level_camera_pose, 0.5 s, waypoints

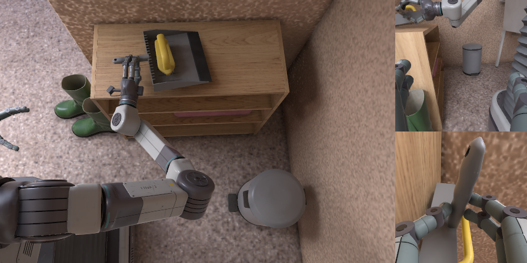R -206 980 538, 8 3 100, -18 -98 5, 16, tips 0 -20 144, 12 16 147, -12 10 146. L -640 1087 316, 99 7 -10, -11 8 -99, 126, tips 0 75 145, 12 -74 147, -12 -74 147. Camera 1676, 2 96 27, 100 -2 0
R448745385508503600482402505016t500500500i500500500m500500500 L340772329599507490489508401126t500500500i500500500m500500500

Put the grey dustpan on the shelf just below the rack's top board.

R450745335523496597475403502001t500531484i500472486m500478489
